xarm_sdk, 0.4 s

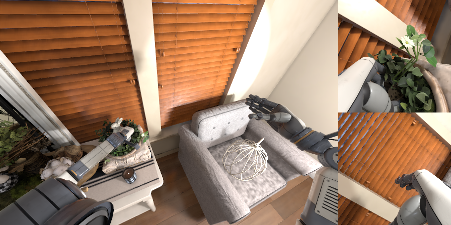R 516 -107 550, 5 100 4, 100 -5 -1, 96, tips 15 -12 123, 21 106 124, 4 106 125, -13 107 122, -28 104 102. L 408 444 181, 10 29 -95, -97 -17 -15, 17, tips 15 -26 124, 15 -70 125, 6 -45 62, -10 -43 56, -22 -41 51. Head 24 42. Camera 116 34 798, 68 30 -67, 41 -91 0
right.set_servo_cartesian([516.3, -106.7, 550.1, -9.8, -87.7, -83.4])
right.set_gripper_position(850)
right.move_thumb(14.9, -12.0, 123.1)
right.move_index(21.1, 105.6, 124.2)
right.move_middle(3.9, 106.3, 125.3)
right.move_ring(-12.6, 106.7, 121.6)
right.move_little(-28.1, 104.3, 102.2)
left.set_servo_cartesian([407.8, 444.1, 181.4, -171.0, 15.6, -77.5])
left.set_gripper_position(149)
left.move_thumb(15.3, -25.9, 124.0)
left.move_index(15.1, -70.3, 125.2)
left.move_middle(6.2, -45.4, 62.4)
left.move_ring(-10.0, -43.0, 56.2)
left.move_little(-21.9, -41.4, 50.7)
head.move(23.9, 42.0)

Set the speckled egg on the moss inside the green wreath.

left.set_servo_cartesian([407.9, 444.3, 181.8, -171.0, 15.6, -77.5])
left.set_gripper_position(176)
left.move_thumb(15.6, -24.7, 123.8)
left.move_index(15.1, -73.3, 125.2)
left.move_middle(6.2, -45.4, 62.3)
left.move_ring(-10.1, -43.2, 56.1)
left.move_little(-21.5, -41.5, 50.6)
